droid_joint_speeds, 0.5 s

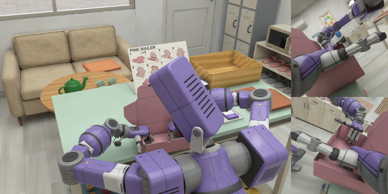R joints 140 49 -110 105 122 -53 -34, 478 -101 815, -17 -3 -99, 18 98 -6, 14, tips 122 1 31, 20 32 95, 3 28 95, -7 34 97. L joints 114 50 -85 98 141 -51 -72, 492 41 832, -6 -45 -89, 8 89 -45, 15, tips 123 -6 31, 21 -37 101, 5 -35 113, -10 -37 101. Torso joints 256. Base. Camera -485 450 1679, 81 -32 -48, -37 -93 -1

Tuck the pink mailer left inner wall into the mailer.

[0.00, 0.01, 0.00, 0.00, 0.00, 0.00, 0.00, 0.85, 0.000, 0.000, 0.000, 0.000, 0.000, 0.000, 0.000, 0.000, 0.000, 0.002, -0.012, -0.007, 0.00, 0.00, 0.01, 0.00, -0.01, -0.01, 0.01, 0.87, 0.000, 0.000, 0.000, -0.008, 0.001, -0.009, 0.000, 0.002, -0.002, -0.001, 0.005, -0.010, 0.001, 0.000, 0.000, 0.002]
